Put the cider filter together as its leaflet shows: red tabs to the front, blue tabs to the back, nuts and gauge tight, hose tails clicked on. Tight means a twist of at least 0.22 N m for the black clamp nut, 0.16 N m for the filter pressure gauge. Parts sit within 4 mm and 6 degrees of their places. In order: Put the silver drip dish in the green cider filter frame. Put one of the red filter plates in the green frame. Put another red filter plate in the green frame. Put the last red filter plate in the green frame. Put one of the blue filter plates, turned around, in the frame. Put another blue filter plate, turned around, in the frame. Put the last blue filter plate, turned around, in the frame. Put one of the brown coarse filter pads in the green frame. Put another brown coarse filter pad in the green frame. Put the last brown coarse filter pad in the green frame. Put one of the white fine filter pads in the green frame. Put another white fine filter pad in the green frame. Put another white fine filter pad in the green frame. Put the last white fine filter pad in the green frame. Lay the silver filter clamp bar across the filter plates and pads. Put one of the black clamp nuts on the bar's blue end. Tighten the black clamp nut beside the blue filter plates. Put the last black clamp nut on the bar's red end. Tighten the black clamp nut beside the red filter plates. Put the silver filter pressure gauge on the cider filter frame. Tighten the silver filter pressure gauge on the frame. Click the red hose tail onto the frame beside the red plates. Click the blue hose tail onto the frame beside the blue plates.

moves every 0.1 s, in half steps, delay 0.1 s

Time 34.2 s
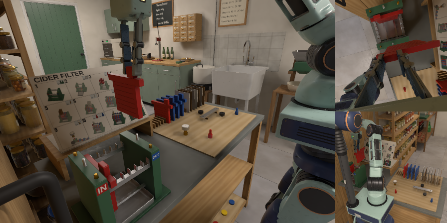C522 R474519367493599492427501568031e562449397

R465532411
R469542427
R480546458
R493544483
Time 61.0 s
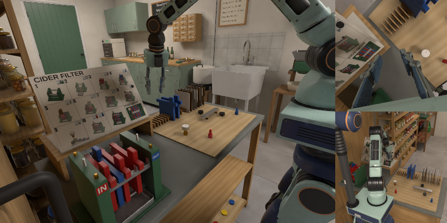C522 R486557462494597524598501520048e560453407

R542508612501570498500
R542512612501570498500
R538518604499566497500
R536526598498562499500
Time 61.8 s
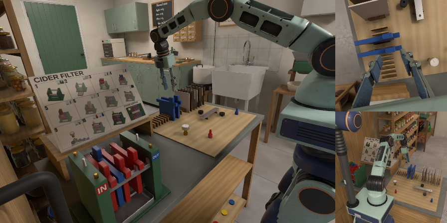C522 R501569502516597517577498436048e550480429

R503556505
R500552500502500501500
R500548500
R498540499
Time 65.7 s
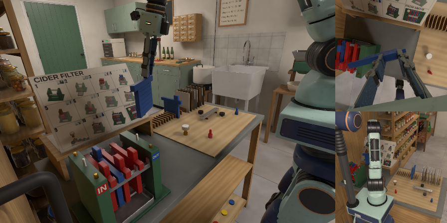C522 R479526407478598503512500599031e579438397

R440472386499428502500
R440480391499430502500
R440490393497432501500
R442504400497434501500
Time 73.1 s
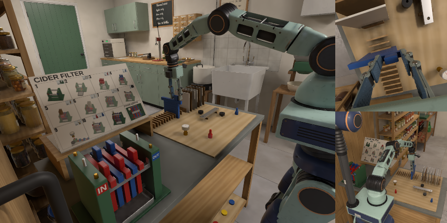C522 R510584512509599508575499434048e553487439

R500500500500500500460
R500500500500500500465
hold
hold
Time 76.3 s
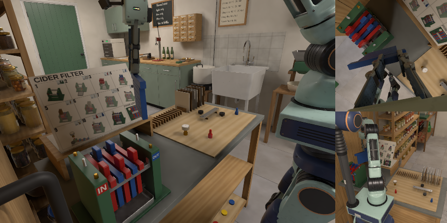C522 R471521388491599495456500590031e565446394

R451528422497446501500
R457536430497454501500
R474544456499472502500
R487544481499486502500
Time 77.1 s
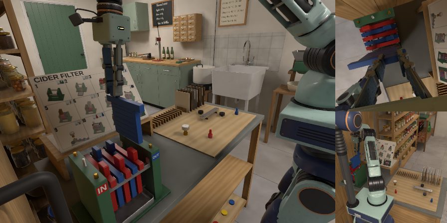C522 R462532374492599491427501569031e554456392

R502502501
R502520501
R502542501
R500554500
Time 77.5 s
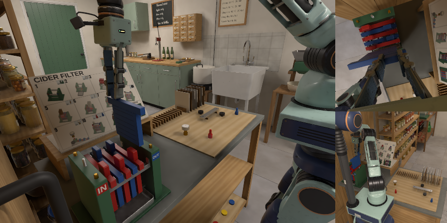C522 R462537374492599491428501569031e554456392

R500556500
R500550500
R500546500
R500546500
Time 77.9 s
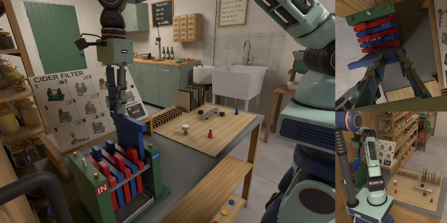C522 R462548373492599491428501569031e552458392

R502550501
R500566500
R500580500
R500574500
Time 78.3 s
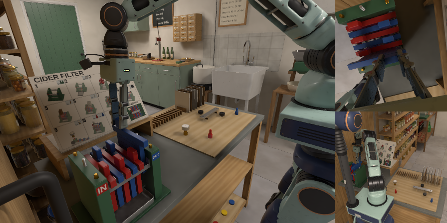C522 R462563373493599491428501569031e548463393

R500552500
R502538501
R500530500
R502516501
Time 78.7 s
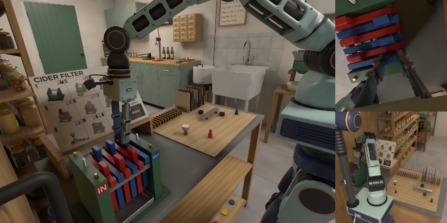C522 R462573374492599491428501569031e546466393

hold
hold
R500498500501500498500
R500500500501500498517
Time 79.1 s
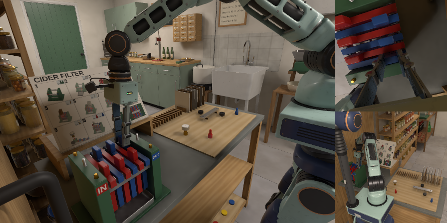C522 R462573374493599491428501569031e546466393

hold
hold
hold
hold
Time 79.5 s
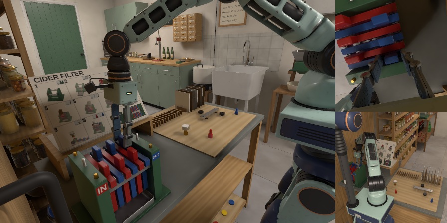C522 R462573374493599492428501569048e545467393

hold
R500478500
R501456503
R508440521499506502500
R516442547499514502500
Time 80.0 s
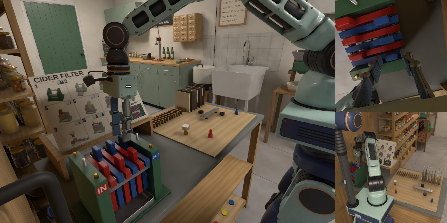C522 R463566375492599492429500570048e548463394

R527454586497522503500
R536470610496526505500e551452537
R540480626498530506500
R542484625500532506500
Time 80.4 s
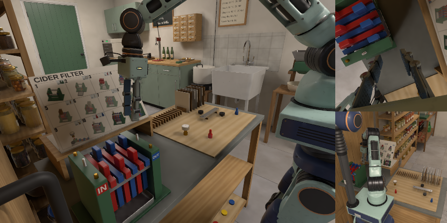C522 R470558397487599492444499583048e559452401

R543490629500532506500
R542490627500530506500
R540492624500530506500
R542492627500530506500
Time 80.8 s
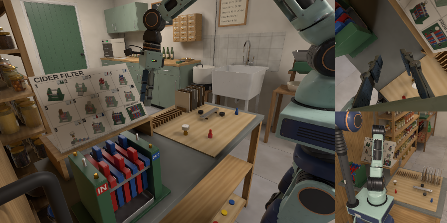C522 R479556425479598496465497594048e569447409

R540492624498530506500
R542492627500530506500
R542494625501530504500
R542492627500530506500
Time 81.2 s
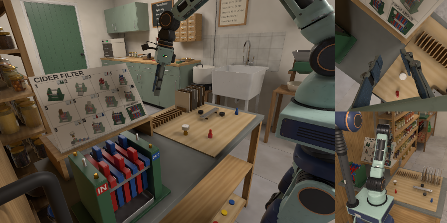C522 R488554452475597500487496599048e576445417

R540492626500530506500
R543494627500530506500
R540492624500530506500
R542492625502530507500
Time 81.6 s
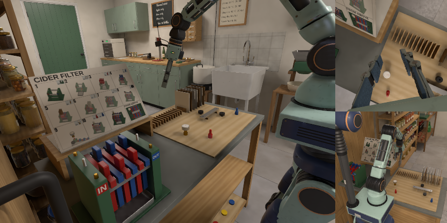C522 R497552480470595506510497599048e580447426

R542492627502532507500
R542494625500530506500
R541496622500530506500
R540498620501530509500
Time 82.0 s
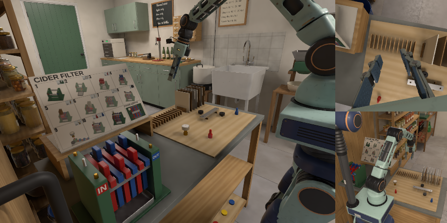C522 R506551507468594513533499594048e582453436

R538500617502530507500
R538504613502528507500
R535512608502526507500
R534520603502526507500
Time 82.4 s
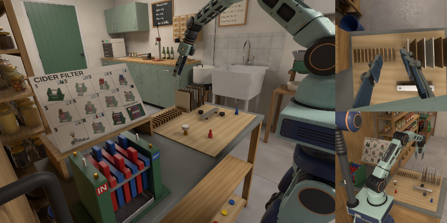C522 R515552532467592520552500585048e582462447

R531534594505526506500
R526544577505522504500
R515548547503514503500
R506548521
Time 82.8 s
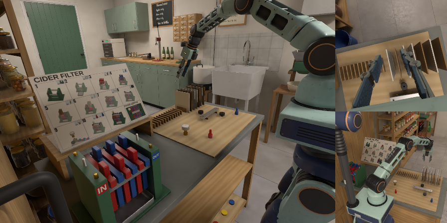C522 R521561549468591526565501576048e582473455

R501530504
hold
R499500497
hold
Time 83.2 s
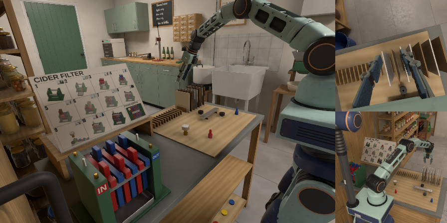C522 R521565549468591527565501576048e582475456

hold
hold
R500500500500500500466
hold
hold
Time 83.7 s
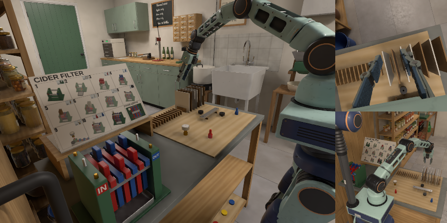C522 R521565549468591527565501576042e582475456

hold
hold
hold
R501512498
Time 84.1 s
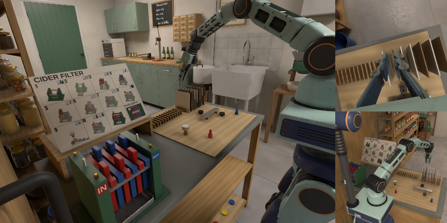C522 R521565549468591527565501576014e582475456

R501532498
R501550498502500501500
R501562498
R501560498
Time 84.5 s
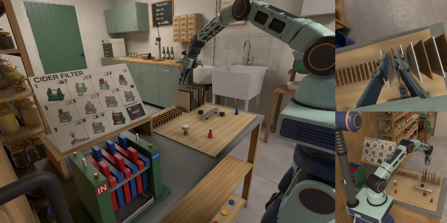C522 R521574549467590528565500576014e581478458

R503552499
R502534501
R500516500
hold
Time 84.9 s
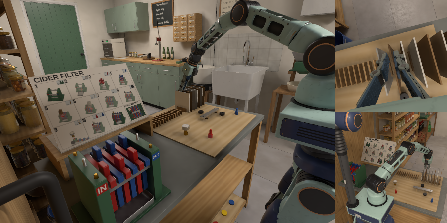C522 R521582549467590528565500576014e581482459

hold
hold
R502500501501500498486
hold
hold
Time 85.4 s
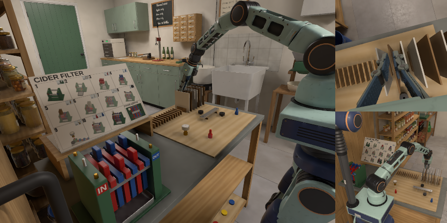C522 R521582549468591528565500576004e581481459

hold
hold
hold
hold
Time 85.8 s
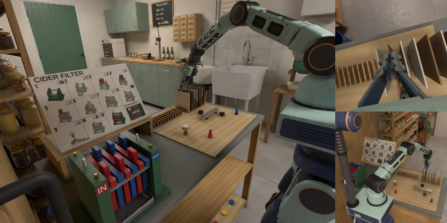C522 R521582549468591528565500576003e580481459

hold
R500478500
R500454500
R502430501
R502416501500500500500
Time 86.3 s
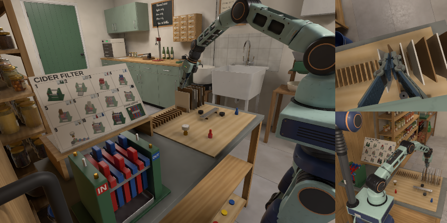C522 R521573549468590528565499576003e581477457

R504394501499500502500
R505376497501500503500
R502370482
R494378460502502501500
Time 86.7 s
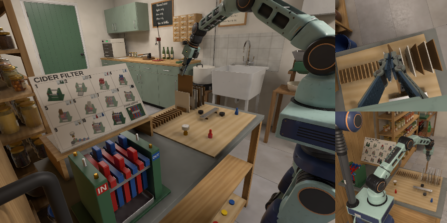C522 R522548548467590529566500576003e584466451

R481394433
R472412411500500500500e498428422
R466436397499500502500
R459456384
